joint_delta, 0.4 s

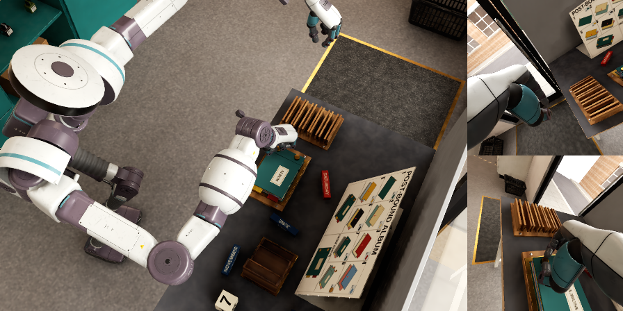R joints 121 20 -77 99 64 -72 40, 762 160 907, -1 0 -100, 78 63 -1, 3, tips 24 40 133, 27 72 136, 9 55 85. L joints -39 116 102 82 91 -79 5, 819 476 1123, -1 -1 -100, -97 26 0, 2, tips 21 -41 153, 24 -74 155, 9 -54 92. Torso joints 277. Base. Camera 845 -684 2372, -14 47 -87, 97 25 -1

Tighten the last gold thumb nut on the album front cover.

R526424466501373239963497t501507498i502491497m500501496 L501500501499500499500501t500501501i500500500m500500500 T499 B500500500
